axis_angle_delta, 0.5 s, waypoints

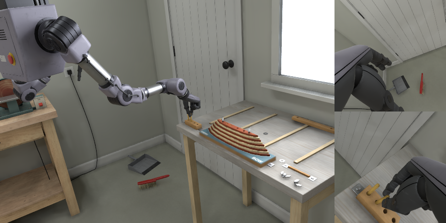R 645 -284 72, 0 0 -100, 100 -8 0, 0, tips 14 36 125, 21 54 126, 5 43 74, -11 40 66, -27 38 59. L 459 354 294, 1 0 -100, -100 1 -1, 96, tips 15 12 123, 26 -105 124, 5 -106 125, -16 -106 122, -39 -100 104. Base. Camera -502 -1165 661, 69 63 -36, 64 -76 -13

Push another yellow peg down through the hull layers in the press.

right position: 0.0 -0.1 3.8; thumb: 0.2 1.4 -0.5; index: -0.1 -1.4 -0.6; middle: 0.0 0.0 -0.5; ring: 0.0 0.0 -0.5; little: 0.0 0.0 -0.5
left position: 0.0 0.0 0.0; thumb: 0.0 0.0 0.0; little: 0.0 0.0 0.0
